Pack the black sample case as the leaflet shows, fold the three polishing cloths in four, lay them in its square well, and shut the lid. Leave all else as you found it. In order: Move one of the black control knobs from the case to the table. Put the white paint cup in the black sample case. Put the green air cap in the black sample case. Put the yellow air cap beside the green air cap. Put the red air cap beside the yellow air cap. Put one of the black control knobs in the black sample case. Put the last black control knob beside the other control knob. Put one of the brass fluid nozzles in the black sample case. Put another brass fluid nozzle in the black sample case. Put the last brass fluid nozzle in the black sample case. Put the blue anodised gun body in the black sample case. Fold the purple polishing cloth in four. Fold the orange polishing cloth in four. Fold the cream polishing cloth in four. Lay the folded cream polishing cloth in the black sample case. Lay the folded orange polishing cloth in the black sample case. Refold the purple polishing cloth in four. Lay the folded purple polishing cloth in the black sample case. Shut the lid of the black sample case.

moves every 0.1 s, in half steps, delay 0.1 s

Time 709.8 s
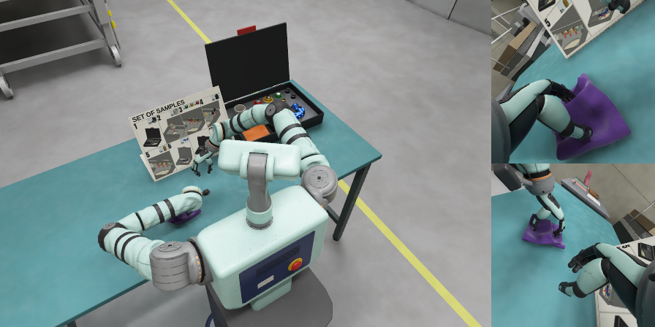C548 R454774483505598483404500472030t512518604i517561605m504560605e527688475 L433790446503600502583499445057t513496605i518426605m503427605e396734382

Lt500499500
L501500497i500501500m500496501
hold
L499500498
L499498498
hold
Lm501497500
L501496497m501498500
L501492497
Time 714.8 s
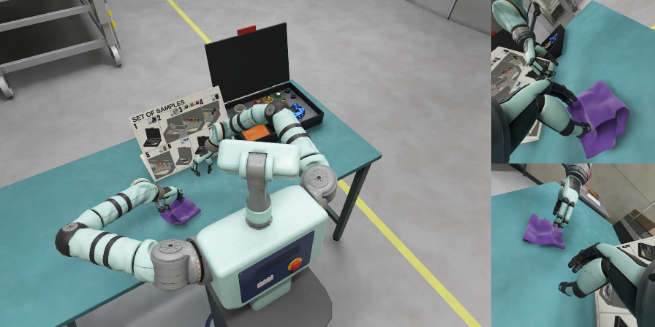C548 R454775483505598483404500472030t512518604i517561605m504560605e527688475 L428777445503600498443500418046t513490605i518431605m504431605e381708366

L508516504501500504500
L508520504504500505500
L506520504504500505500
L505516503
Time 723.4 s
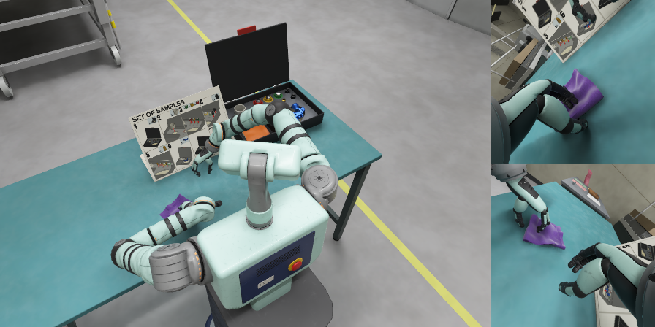C548 R454775483505598483404500472030t512518604i517561605m504560605e527688475 L442790439494600505577507436033t513483604i518438605m503438605e403748376

L499502498
Lt500499500i500501500
L498502501t500493499i500505499m500502500
Lt501488498i500509498m500504499
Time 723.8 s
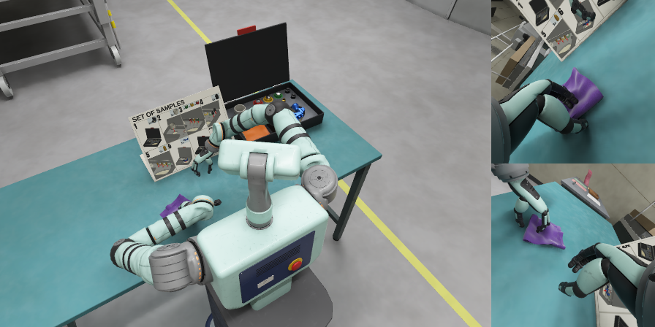C548 R454774483505598483404500472030t512518604i517561605m504560605e527688475 L442790439496600503577505436032t513483604i518439605m503438605e403748376

L496502501t502481495i499511497m500506498
Lt501487497i499507498m500505499
L497500499t501489497i500507498m500505499
L499500498i500506499m500505500
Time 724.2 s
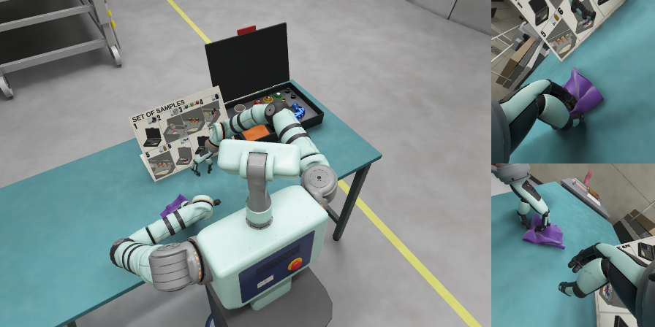C548 R454775483505598483404500472030t512518604i517561605m504560605e527688475 L441791439496600503577505436011t514470602i517448603m503443603e403748376

L500502500t501492498i500506499
L498502501t501491497i500507499m500504500
L498502501t501490497
L498504501t501489496i500507498m500504499
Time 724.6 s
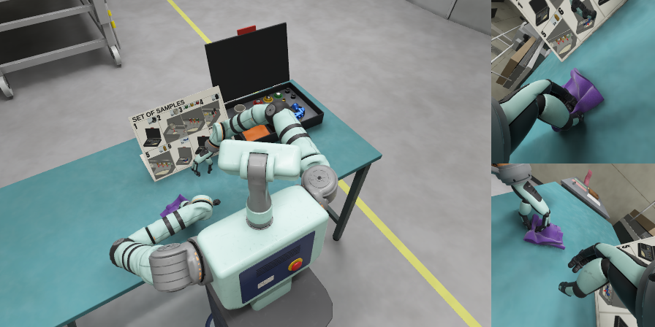C548 R454774483505598483404500472030t512518604i517561605m504560605e527688475 L441791440495600503577506436008t514469602i518450603m503447604e403747376

L498504501t501488496i500507498m500504499
L498504501i499507498
L498504501i499507498
L498502501t501491497i499507498m500503500
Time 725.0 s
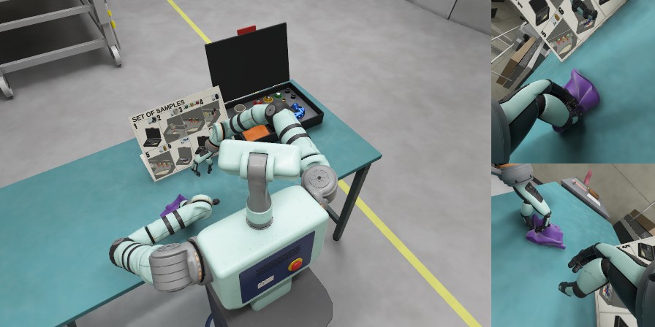C548 R454774483505598483404500472030t512518604i517561605m504560605e527688475 L440791440495600503577506436002t513466601i517452603m503450603e403747376

Li500507498
Lt502490497i500507498
Lt502489496m501503499
Li500508498
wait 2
Lt502488496i499509497
Lm500504499
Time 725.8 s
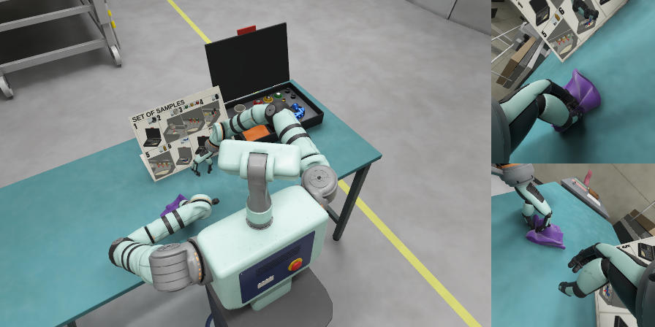C548 R454774483505598483404500472030t512518604i517561605m504560605e527688475 L440791440495600503577506436001t513466602i518453604m504452603e402747376

L502496499t502487495
L501494497
L503492497t502487495i500510496m500504499
L503486497
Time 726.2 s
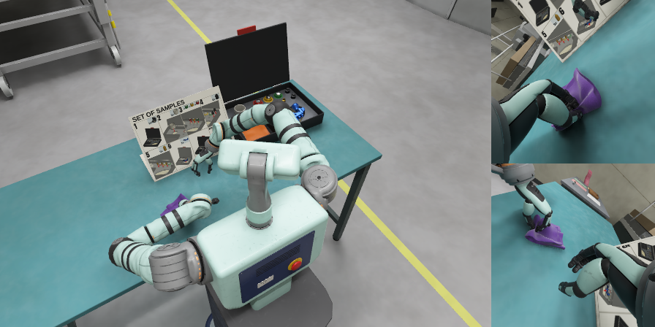C548 R454775483505598483404500472030t512518604i517561605m504560605e527688475 L440790440496600503577505436000t513466603i517454604m504452604e402747376

L501484497
L501482497t502486494
L500480500m500505498
L498480501
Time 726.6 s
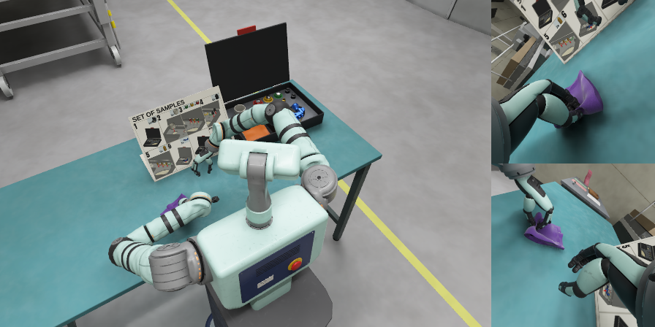C548 R454774483505598483404500472030t512518604i517561605m504560605e527688475 L440787440495600503577505436000t513466603i518454604m504452604e402747377

L498478501
L499476503
L497476503
L496478501
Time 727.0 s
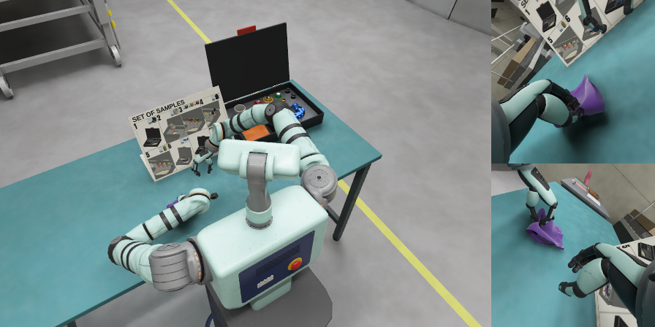C548 R454775483505598483404500472030t512518604i517561605m504560605e527688475 L439783441496600503577505436000t513466603i518454604m504453604e402746377

L498482501
L500488500
L502492499
L501494497
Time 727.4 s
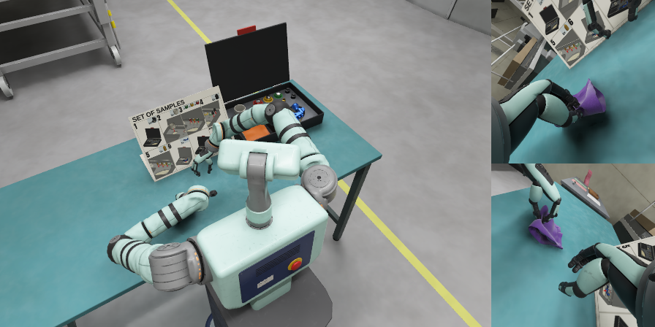C548 R454774483505598483404500472030t512518604i517561605m504560605e527688475 L439780442496600503577505436000t513466603i518454604m504453604e401745378

hold
hold
L498488501e494486506
L495478504499502498500e490482508
L493474504
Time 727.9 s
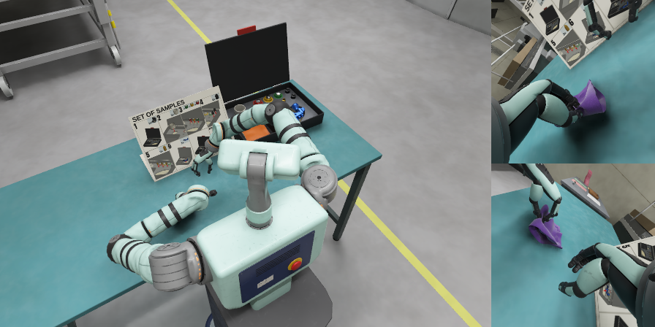C548 R454774483505598483404500472030t512518604i517561605m504560605e527688475 L439779442496600503577505436000t513466603i518454604m504453604e401744378

L493474504500502500500
L494474506500502500500
L495474504499502498500
L495474504499502498500
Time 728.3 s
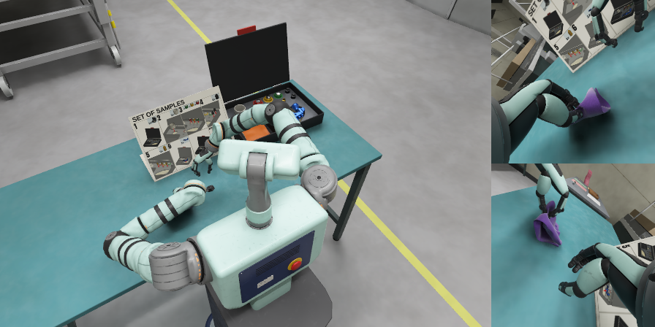C548 R454775483505598483404500472030t512518604i517561605m504560605e527688475 L437774443497600503576504435000t513466603i518454604m504453604e399741379

L496474506500502500500
L496476506498504501500
L496474506497508499500
L496474506499508498500
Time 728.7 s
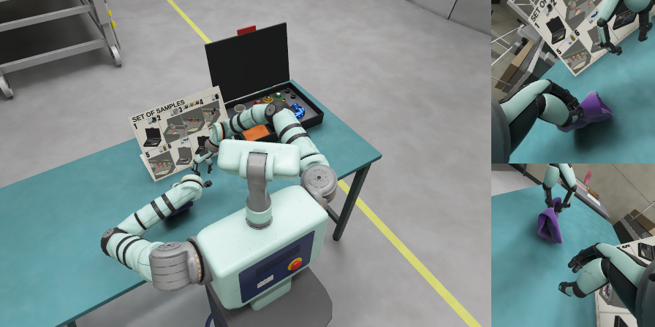C548 R454774483505598483404500472030t512518604i517561605m504560605e527688475 L436769445497600502574503433000t513466603i518454604m504453604e398738380

L496474508499508498500
L496474508499508498500
L496476506499508498500
L496478506499506498500
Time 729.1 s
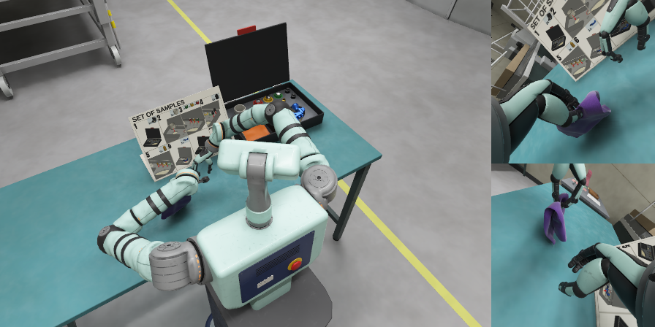C548 R454775483505598483404500472030t512518604i517561605m504560605e527688475 L434764447499600501570501428000t513466603i518454604m504453604e396734381

L497480505497504499500
L499486503498504501500
L500490500500504500500
L502492499
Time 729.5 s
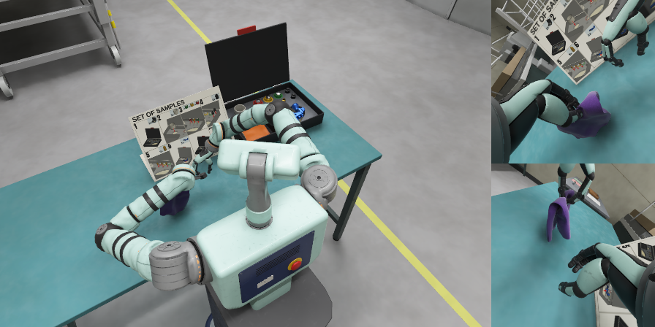C548 R454775483505598483404500472030t512518604i517561605m504560605e527688475 L433760448500600500567500425000t513466603i518454604m504453604e395732381

hold
hold
hold
hold
hold
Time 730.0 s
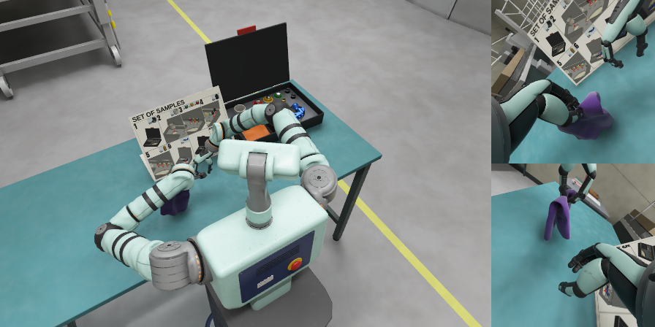C548 R454775483505598483404500472030t512518604i517561605m504560605e527688475 L433760448500600500566500425000t513466603i518454604m504453604e395732381

hold
R503486495502506499500 L494486502500502500500
R504474494503510501500 L489474504500506500500
R504470494503512501500 L486470503500506500500
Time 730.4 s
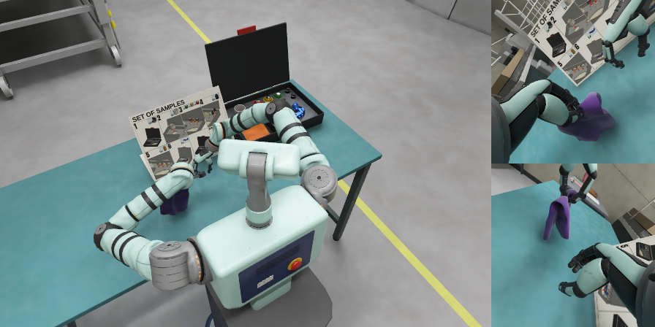C548 R454773482504599484403500475030t512518604i517561605m504560605e527686475 L432758449500600500565500424000t513466603i518454604m504453604e394731381

R504472492502512499500 L486472503500506500500
R506472492502510499500 L487472504500506500500
R506472492503510501500 L485472507500506500500
R504472494503510501500 L485472505501508502500
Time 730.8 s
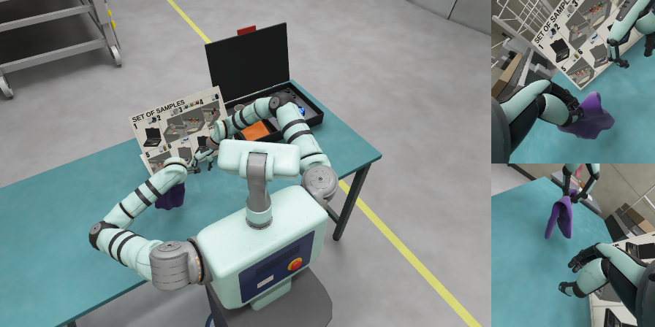C548 R455767481503599485401500483030t512518604i517561605m504560605e530679475 L429752450500600500561499421000t513466603i518454604m504453604e392728380

R503472495502512499500 L485472505503508501500
R502474493502512499500 L485472505502506499500
R499474492502510499500 L483472506503506501500
R497474492502510499500 L483472506503506501500
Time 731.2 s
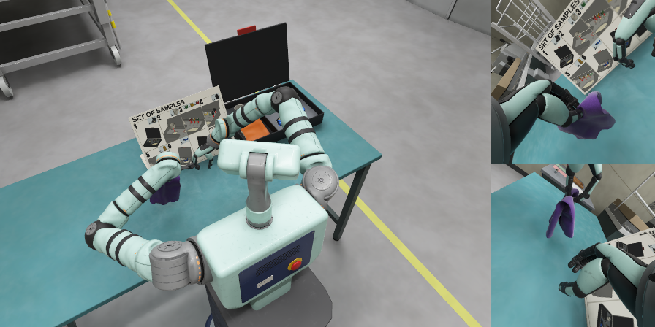C548 R455762480501599487400500492030t512518604i517561605m504560605e531673473 L425746452500600501557500418000t514466603i518454604m504453604e390725379

R499474492502512499500 L483472506503506501500
R499474492502512499500 L483472506501506502500
R498476494503510501500 L483472506501506502500
R498478494503508501500 L487474504503504501500
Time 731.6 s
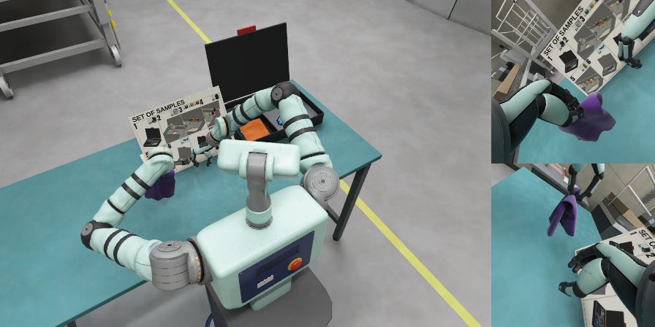C548 R454757479500599489400500501030t512518604i517561605m504560605e531666470 L420741454499600501553502415000t514466603i518454604m504453604e389723378

R500480494502508499500 L489478504503504501500
R500484494 L492484503
R499490496500504500500 L494488500503502501500
R501494497
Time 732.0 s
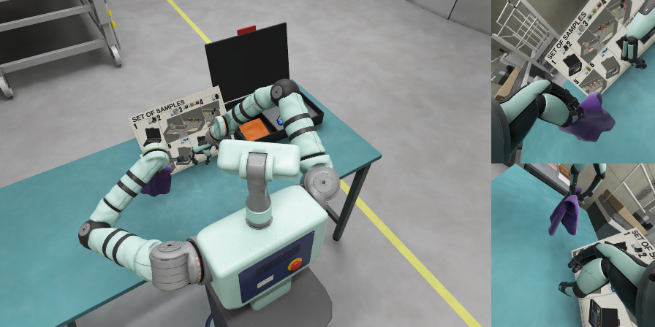C548 R454753478499599490400500506030t512518604i517561605m504560605e530662468 L418737455498600503550503414000t514466603i518454604m504453604e388721378

L502496499500500500500
hold
hold
hold
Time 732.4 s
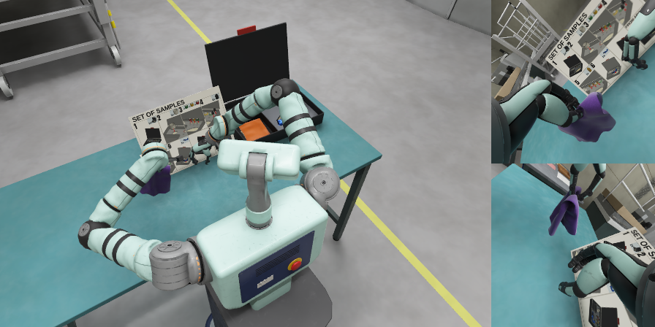C548 R454753478499599489400500507030t512518604i517561605m504560605e530661467 L418737455498600503550504413000t514466603i518454604m504453604e388721377

hold
hold
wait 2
B500498500
B500493500
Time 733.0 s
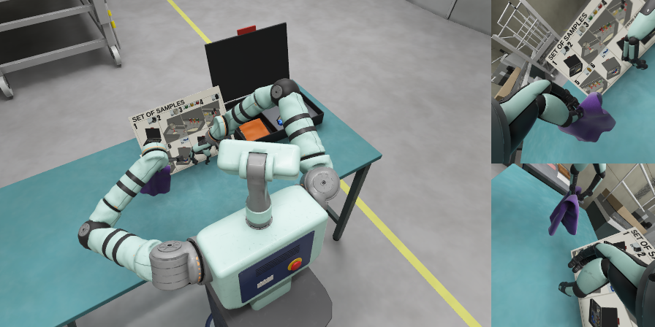C548 R454753478499599489400500507030t512518604i517561605m504560605e530661468 L418737455498600503550504413000t514466603i518454604m504453604e388721377

B501485500
B501477500
B501470500
B502463500
